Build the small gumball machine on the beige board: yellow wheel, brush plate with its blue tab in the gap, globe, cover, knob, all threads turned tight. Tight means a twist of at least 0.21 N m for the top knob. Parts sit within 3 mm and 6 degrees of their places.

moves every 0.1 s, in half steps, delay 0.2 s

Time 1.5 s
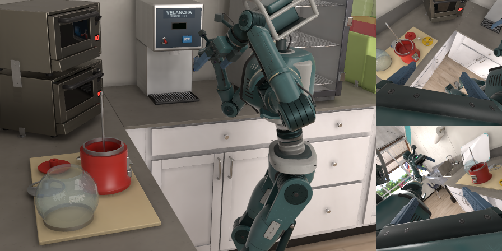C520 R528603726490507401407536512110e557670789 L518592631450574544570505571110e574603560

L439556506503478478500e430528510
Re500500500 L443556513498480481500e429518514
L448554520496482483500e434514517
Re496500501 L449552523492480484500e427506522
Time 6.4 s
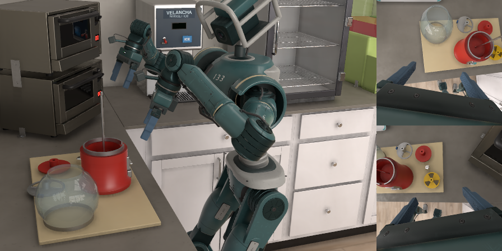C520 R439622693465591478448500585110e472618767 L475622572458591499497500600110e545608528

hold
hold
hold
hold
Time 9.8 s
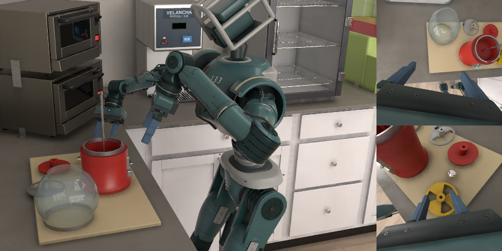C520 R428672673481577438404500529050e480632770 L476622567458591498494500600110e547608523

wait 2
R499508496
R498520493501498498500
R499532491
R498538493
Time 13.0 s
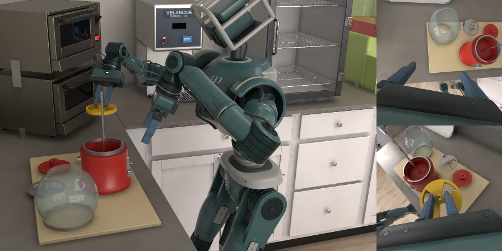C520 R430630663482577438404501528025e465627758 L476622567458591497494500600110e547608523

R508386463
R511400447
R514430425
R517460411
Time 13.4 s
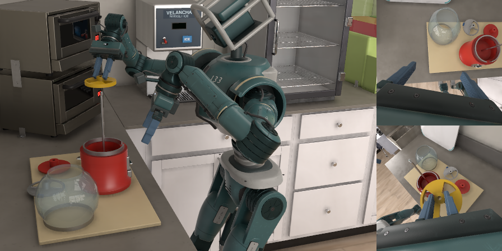C520 R431604656482577439404501528025e454615745 L476622567458591497494500600110e547608523

R520486403498500499500
R520500403
R519506405
R518504409
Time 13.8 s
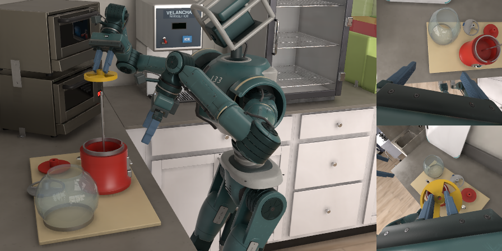C520 R435597636483577439404501528025e447606727 L476622567458591497494500600110e547608523

R515504429
R509502453
R503500478
hold
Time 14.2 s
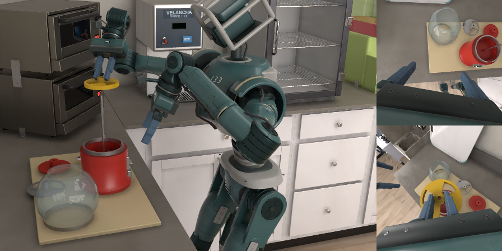C520 R439598619483577439404501528025e445603712 L476622567458591498494500600110e547608523

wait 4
R501500503
hold
hold
hold
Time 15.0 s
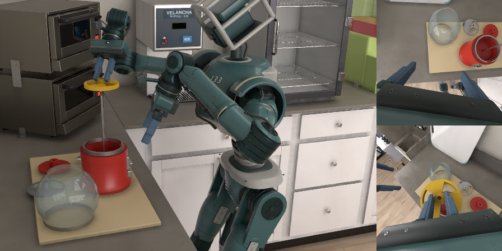C520 R439598617482577438404501528025e445603710 L476622567458591498494500600110e547608523

R500502500
R499506502
R497508501
R497510501502500501500
R499510502
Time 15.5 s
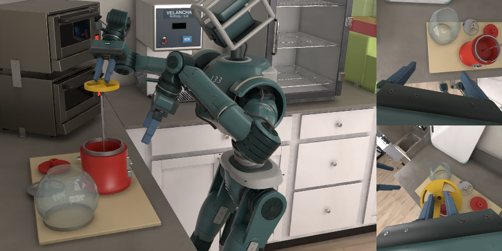C520 R439599618482577438404501529025e445603710 L476622567458591498494500600110e547608523

R499510502
R499510502
R500510500
R500508500
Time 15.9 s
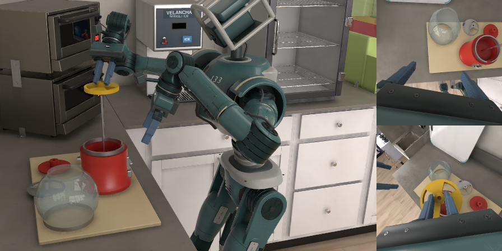C520 R439601618482577439404500528025e445605711 L476622567458591498494500600110e547608523

R500510500
R500510500
R500510500
R500510500
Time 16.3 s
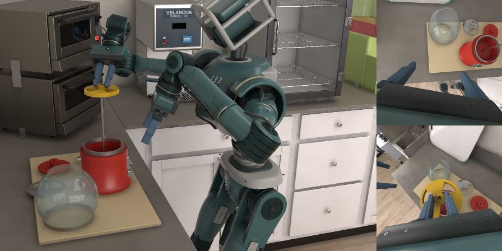C520 R439603618482577439404500528025e445606712 L476622567458591498494500600110e547608523

R500510500
R500508500
R500508500
R500506500
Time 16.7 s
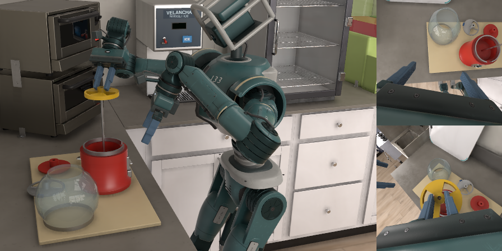C520 R439605618482577439404500528025e445607712 L476622567458591498494500600110e547608523

hold
hold
R500502500
R500514500
R500528500
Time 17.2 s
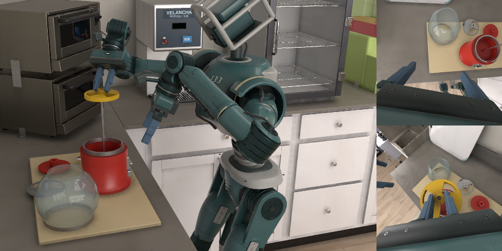C520 R439607618482577439404500528025e445608712 L476622567458591498494500600110e547608523

R499552502
R497574501502500501500
R500584500
R500586500
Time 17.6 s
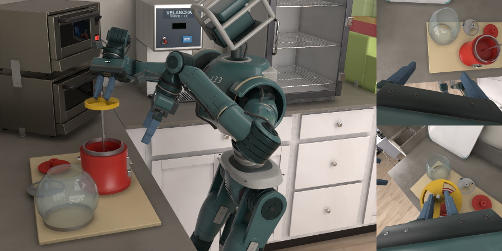C520 R439615618482577439404500528025e445612714 L476622567458591498494500600110e547608523

R500588500
R500588500
R500586500
R500584500
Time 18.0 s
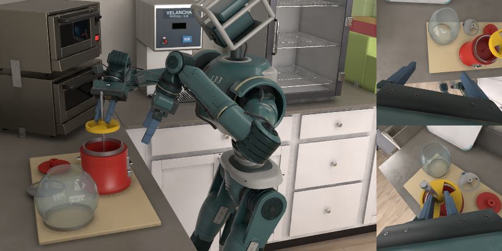C520 R438634618482578440404500528025e446623719 L476622567458591498494500600110e547608523

R499576502
R501566503
R500546500
R500526500
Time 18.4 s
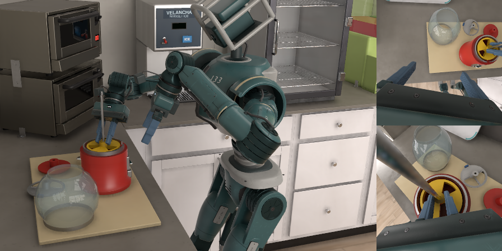C520 R439653618482577439404500528025e450635723 L476622567458591498494500600110e548608523

R500510500
hold
hold
R500500500500500500500
hold
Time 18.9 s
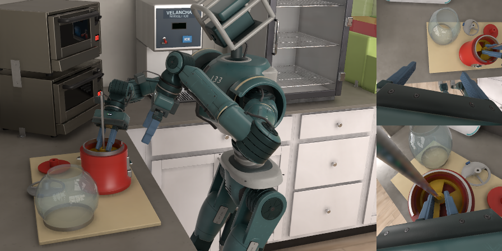C520 R439656618482577439404500528025e450636724 L476622567458591498494500600110e547608523

hold
hold
R500500500500500500519
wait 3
R501496503
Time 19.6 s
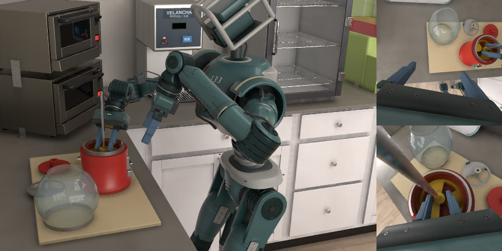C520 R438657618482577439404500528038e450636724 L476622567458591498494500600110e547608523

R504484512
R505466523
R501444536
R483440545500498500506
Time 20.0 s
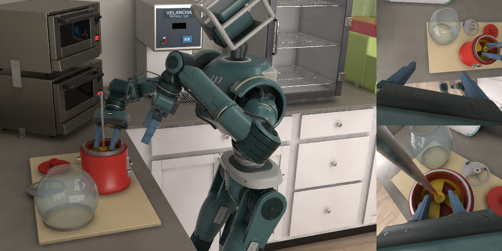C520 R439654620482577439404500528044e450635726 L476622567458591498494500600110e547608523

R439462549500494500500
R398490546500490500500
R377508535500488500500
R373518515500488500500
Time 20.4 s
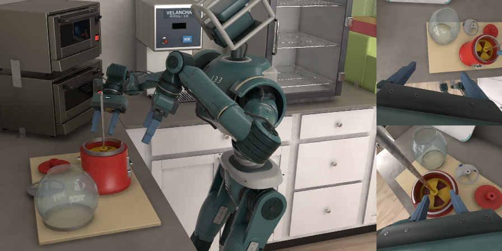C520 R433645628483577439404500526050e451630731 L476622567458591498494500600110e548608523

R376524486498486499500
R392540458498486499500
R423566432499490502500
R455586420
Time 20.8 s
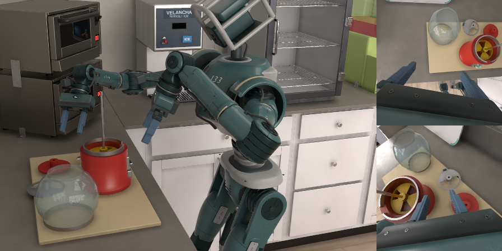C520 R403649630491577436401501515050e448630722 L476622567458591497494500600110e547608523

R478592419
R489582431
R496558450
R499534470
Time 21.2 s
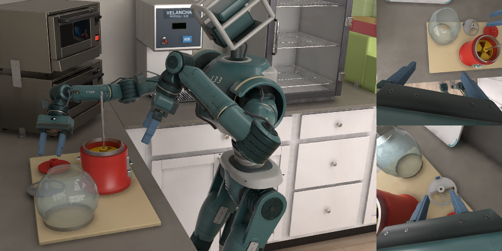C520 R394664616493577436401501512050e448633707 L476622567458591497494500600110e547608523

R500516487500500500500
hold
hold
hold
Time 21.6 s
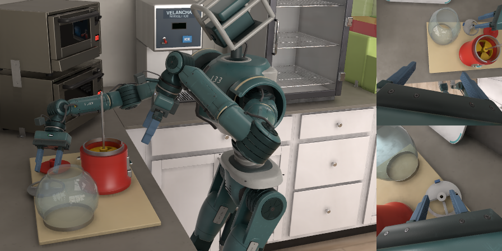C520 R394673608493577436401501512050e449635699 L476622567458591498494500600110e547608523

hold
hold
hold
R501500498
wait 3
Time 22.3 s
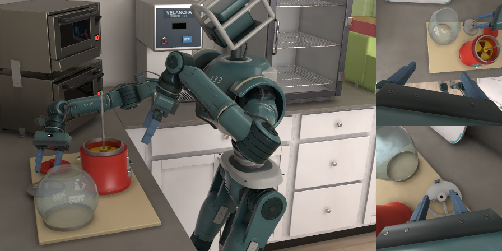C520 R394673608493577436401501512050e449635699 L476622567458591498494500600110e547608523

R497510495
R496520492
R497534491502500501500
R496540492
R499536496
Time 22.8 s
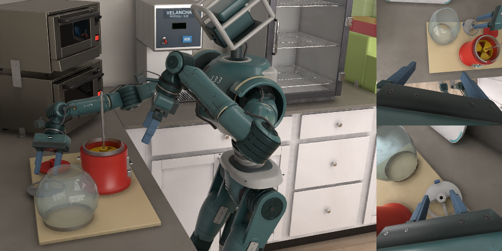C520 R393675607493577436401501512050e449635697 L476622567458591498494500600110e547608523

R501526498
R500514500
hold
hold
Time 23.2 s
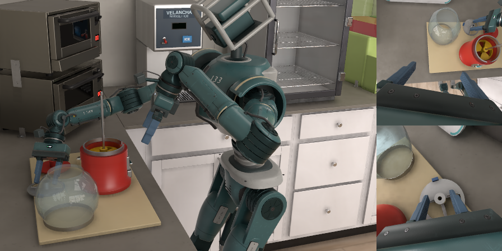C520 R393682606493577437401500512050e451638694 L476622567458591498494500600110e547608523

R500500500500500500460
R499500502500500500460
R500500500500500500460
R500500500500500500462
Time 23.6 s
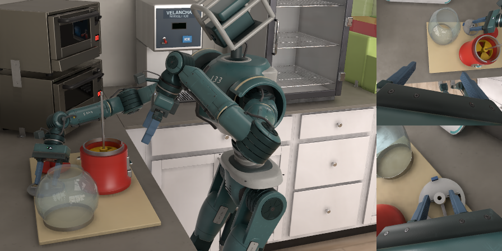C520 R393683606493577437401500512042e451638694 L476622567458591498494500600110e547608523

hold
hold
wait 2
R500482500
R499462502
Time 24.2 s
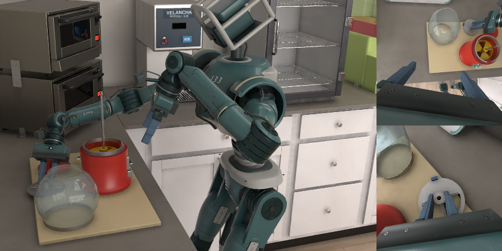C520 R393683606493577437401500512025e451638694 L476622567458591498494500600110e547608523

R502434513
R508422532
R515442570498498499500
R524478605
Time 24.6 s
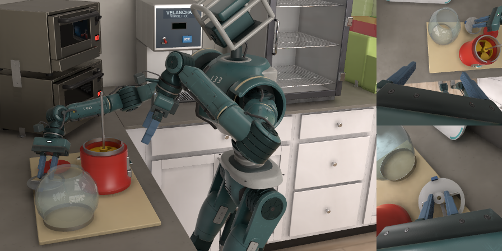C520 R393675607492577437401500512025e449635697 L476622567458591498494500600110e547608523

R534496621500496500500
R544498620
R558500610500496500500
R574500600501494498500
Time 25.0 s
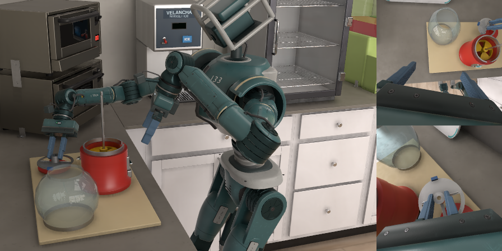C520 R399667631493577436401499510025e451637727 L476622567458591498494500600110e548608523

R589500588499494497500
R599502577499494497500
R604506568500492500500
R598516560500492500500
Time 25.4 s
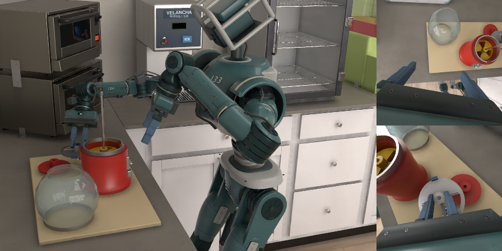C520 R413667650495577436400500508025e459637746 L476622567458591498494500600110e548608523

R567538539
R532560519501496498500
R511560506
R502544501
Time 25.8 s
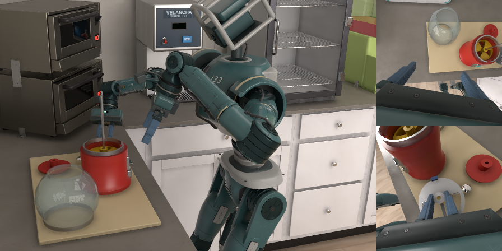C520 R432671662497577436400499504025e472634763 L476622567458591498494500600110e548608523

R500522500
hold
R500500500
hold
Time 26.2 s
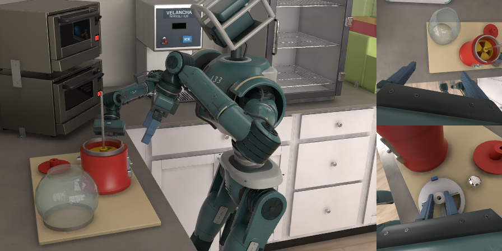C520 R434681663498577436400500503025e473637763 L476622567458591498494500600110e547608523

hold
R500502500
R500506500
R500508500
R500508500
R500508500
